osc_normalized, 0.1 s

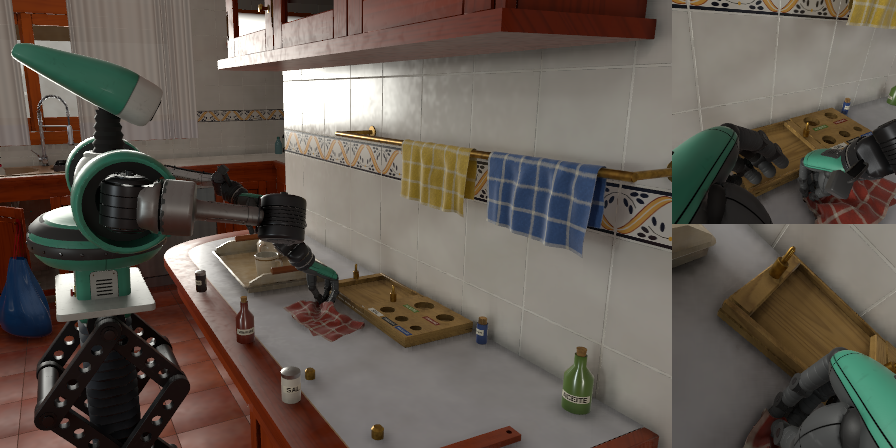R 531 25 15, 1 0 -100, 100 8 1, 0, tips 15 46 121, 22 57 126, 3 55 125, -12 50 122, -27 52 109. L 432 183 207, -7 -71 -70, -95 26 -18, 73, tips 15 -3 124, 21 -90 125, 4 -90 125, -12 -91 121, -27 -92 108. Base. Camera -86 -1313 591, 43 87 -23, 90 -45 -1

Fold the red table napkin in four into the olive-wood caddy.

[0.000, -0.001, 0.025, 0.000, 0.000, 0.000, 1.00, 0.002, 0.006, -0.005, -0.003, -0.006, -0.002, 0.000, 0.000, 0.000, 0.000, -0.008, 0.000, 0.000, 0.000, 0.000, 0.000, 0.000, 0.000, 0.000, 0.000, 0.000, -0.51, 0.000, 0.000, 0.000, 0.000, 0.000, 0.000, 0.000, 0.000, 0.000, 0.000, 0.000, 0.000, 0.000, 0.000, 0.000, 0.000, 0.000, 0.000]
